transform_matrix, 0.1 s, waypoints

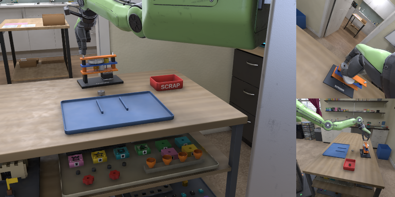R 711 -395 1003, 1 0 -100, 85 -53 1, 11, tips 15 29 124, 16 66 126, 7 45 64, -10 42 57. Base. Camera -135 445 1245, 51 -78 -36, -84 -54 -1
matrix: 0.533 0.846 0.009 0.711 0.846 -0.533 0.000 -0.395 0.004 0.008 -1.000 1.003; gripper: 0.011; thumb: 0.015 0.029 0.124; index: 0.016 0.066 0.126; middle: 0.007 0.045 0.064; ring: -0.010 0.042 0.057
base: 0.000 0.000 0.000

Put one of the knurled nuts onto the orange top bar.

matrix: 0.540 0.842 0.008 0.712 0.842 -0.540 0.003 -0.395 0.007 0.006 -1.000 1.003; gripper: 0.000; thumb: 0.016 0.036 0.123; index: 0.016 0.059 0.124; middle: 0.007 0.045 0.063
